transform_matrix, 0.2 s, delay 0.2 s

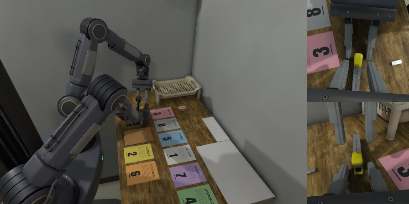R 357 344 935, 13 87 -47, 99 -14 0, 34. L 363 375 986, -6 -42 -90, -99 14 0, 32. Base. Camera 406 -495 1572, 2 82 -57, 100 -4 -3
right matrix: 0.066 0.990 0.126 0.357 0.465 -0.142 0.874 0.344 0.883 0.001 -0.469 0.935; gripper: 0.034
left matrix: -0.131 -0.990 -0.061 0.363 -0.895 0.144 -0.421 0.375 0.426 -0.001 -0.905 0.986; gripper: 0.032
base: 0.000 0.000 0.000

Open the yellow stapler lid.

right matrix: 0.065 0.990 0.127 0.358 0.458 -0.142 0.877 0.344 0.886 0.001 -0.463 0.935; gripper: 0.026
left matrix: -0.131 -0.990 -0.061 0.363 -0.895 0.144 -0.421 0.375 0.426 -0.001 -0.905 0.987
